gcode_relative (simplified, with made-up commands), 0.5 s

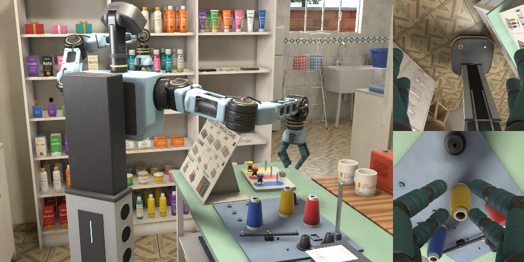R 258 -603 184, 1 0 -100, -7 -100 0, 23, tips 19 -20 131, 19 20 131, -19 20 131, -19 -20 131. L 472 146 418, 0 0 -100, 0 -100 0, 112, tips 19 66 131, 19 -66 131, -19 -66 131, -19 66 131. Base. Camera -1237 -873 672, 89 39 -24, 40 -92 -1

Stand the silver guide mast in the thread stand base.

T1 G91 G1 X-85.0 Y-83.4 Z27.3 A-0.1 B0.2 C19.9 S24.0
